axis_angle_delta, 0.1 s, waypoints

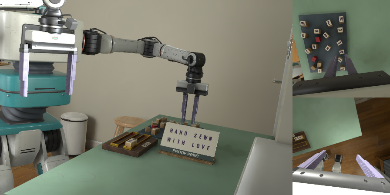R 417 -141 227, 0 0 -100, 0 -100 0, 128. L 390 537 76, 0 0 -100, 86 50 0, 30. Base. Camera 1331 -632 418, -71 68 -17, 68 73 11

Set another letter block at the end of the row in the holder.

right position: 0.0 0.0 0.0
left position: 0.1 0.6 -0.3; rotation: -0.01 0.00 1.00 4.3
base: 0.0 0.0 0.0
